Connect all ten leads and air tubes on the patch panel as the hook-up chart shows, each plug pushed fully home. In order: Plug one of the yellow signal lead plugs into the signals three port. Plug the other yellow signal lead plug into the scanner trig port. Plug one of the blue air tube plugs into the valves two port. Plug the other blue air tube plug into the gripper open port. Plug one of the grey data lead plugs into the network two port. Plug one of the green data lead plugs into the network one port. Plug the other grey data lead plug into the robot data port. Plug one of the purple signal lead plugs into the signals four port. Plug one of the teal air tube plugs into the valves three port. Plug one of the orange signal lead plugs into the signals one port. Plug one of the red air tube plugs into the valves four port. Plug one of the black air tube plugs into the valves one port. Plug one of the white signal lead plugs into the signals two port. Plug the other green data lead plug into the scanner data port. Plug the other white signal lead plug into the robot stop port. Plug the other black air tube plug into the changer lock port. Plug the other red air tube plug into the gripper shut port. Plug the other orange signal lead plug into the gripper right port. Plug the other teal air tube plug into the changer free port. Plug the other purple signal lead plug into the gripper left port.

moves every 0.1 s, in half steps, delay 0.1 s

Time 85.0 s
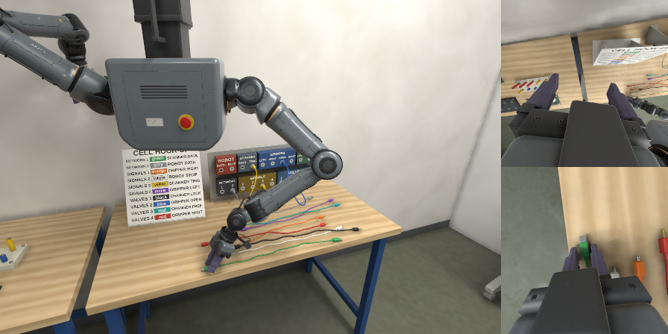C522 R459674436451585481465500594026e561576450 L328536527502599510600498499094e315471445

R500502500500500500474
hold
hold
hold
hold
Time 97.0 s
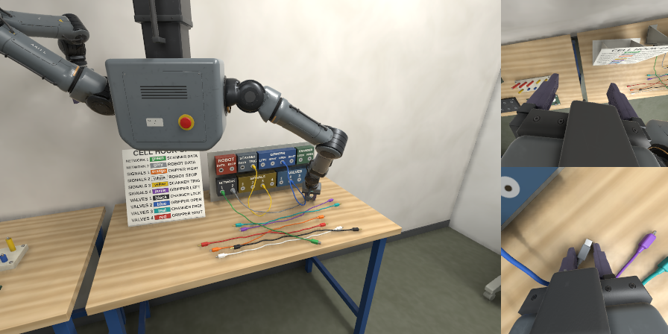C522 R582674569512585552597500477034e572566475 L328536527502599510600498499094e316471445

hold
hold
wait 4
R500496500 L500496500
R500484500e500482503 L500482500e500482500
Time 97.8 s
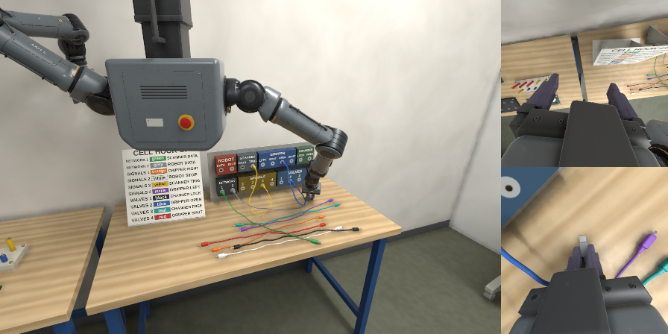C522 R582674569512585552597500477015e572566475 L328536527502599510600498499094e316471445

R501466502e500464503 L500466500e500464500
R503454503e501454502 L500456500e500456500
R500456500e502456499 L500456500e500458500
R499460498e500460500 L500460500e500460500
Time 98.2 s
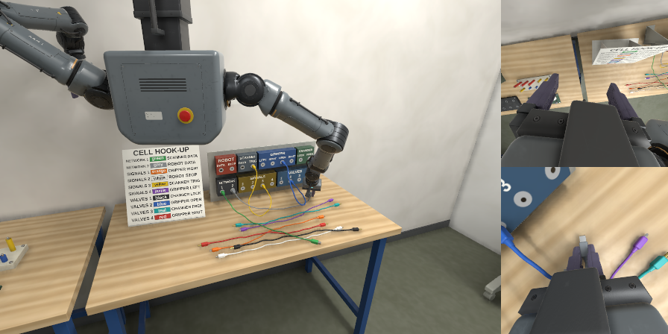C522 R582667569512585552597500477015e572559475 L329529527502599510600498499094e316464445

R500474500e496472501 L500474500e497470500
R500490500
hold
hold
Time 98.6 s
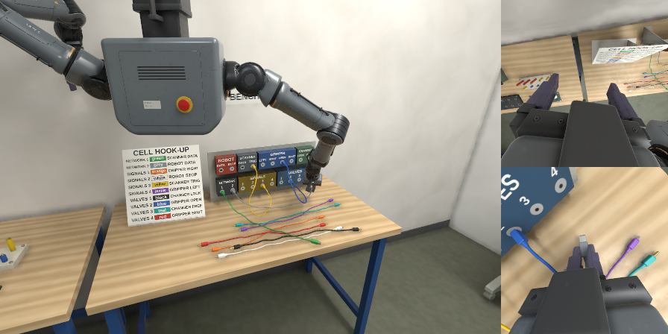C522 R582661569512585552597500477015e572553475 L328523527502599510600498499094e315458445

hold
hold
hold
hold
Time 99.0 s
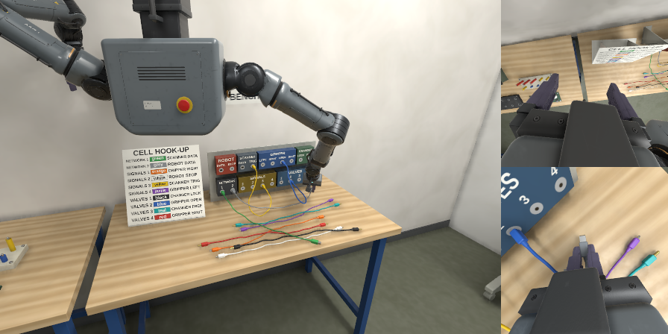C522 R582661569512585552597500477015e572553475 L328523527502599510600498499094e316458445

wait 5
R498484488500494500500
R498468473500486500500
R519454455500482500500
R536446441500480500500
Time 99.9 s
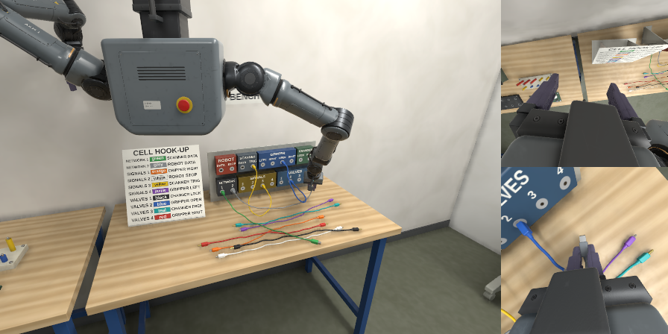C522 R582657564509585552599500484015e575548473 L328523527502599510600498499094e316458445

R540446429500480500500
R529450420501482502500
R503458414501484502500
R479466410500488500500
